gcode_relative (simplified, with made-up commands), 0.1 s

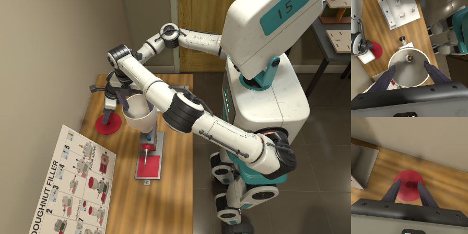R 686 -189 893, 42 4 -91, 8 -100 0, 58. L 474 -55 1104, -8 2 -100, -95 30 8, 101. Base. Camera 318 564 1864, 2 -60 -80, -100 3 -4

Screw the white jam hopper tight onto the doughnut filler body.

T2 G91 G1 X-2.5 Y0.4 Z-1.5 A0.1 B-0.1 C3.9 S104.5
